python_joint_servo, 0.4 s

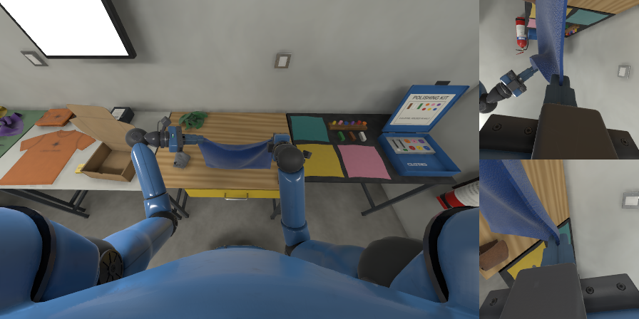R joints -14 4 138 -12 -88 -81, 540 -147 1153, 82 -1 -57, 57 0 82, 4. L joints 20 18 106 74 -103 112, 548 167 1150, 28 -89 -35, 96 24 16, 3. Torso joints 748. Base. Head 0 56. Camera 101 0 1662, 56 0 -83, 0 -100 0
right.servo_j([-0.250, 0.071, 2.414, -0.215, -1.541, -1.416])
right.gripper.move(0.004)
left.servo_j([0.356, 0.317, 1.855, 1.299, -1.806, 1.956])
left.gripper.move(0.003)
torso.move(0.748)
base.move(0.000, 0.000, 0.000)
head.move(0.001, 0.977)

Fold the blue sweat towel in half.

right.servo_j([-0.249, -0.060, 2.453, -0.209, -1.488, -1.399])
right.gripper.move(0.006)
left.servo_j([0.382, 0.227, 1.911, 1.293, -1.840, 1.891])
left.gripper.move(0.000)
